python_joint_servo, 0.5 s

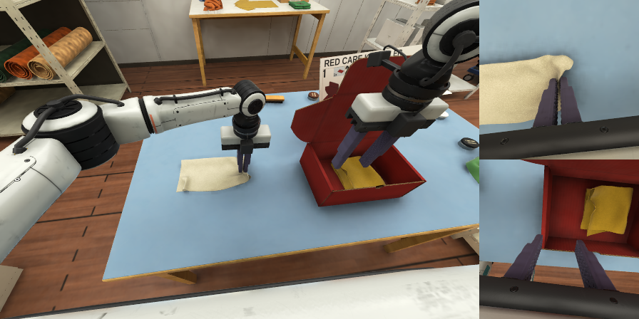R joints 124 67 -115 122 -76 89 -126, 369 -295 162, 0 0 -100, -3 -100 0, 58. L joints 82 -2 -94 67 84 -85 69, 481 -52 14, 0 3 -100, 0 -100 -3, 6. Torso joints 325. Base. Head -6 52. Camera 144 -7 488, 62 -6 -78, -10 -100 0
right.servo_j([2.169, 1.167, -2.012, 2.125, -1.318, 1.553, -2.207])
right.gripper.move(0.058)
left.servo_j([1.437, -0.028, -1.636, 1.171, 1.458, -1.487, 1.207])
left.gripper.move(0.006)
torso.move(0.325)
base.move(0.000, 0.000, 0.000)
head.move(-0.099, 0.902)

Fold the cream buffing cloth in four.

right.servo_j([2.169, 1.166, -2.012, 2.123, -1.318, 1.553, -2.207])
left.servo_j([1.436, -0.019, -1.640, 1.177, 1.455, -1.490, 1.207])
left.gripper.move(0.001)
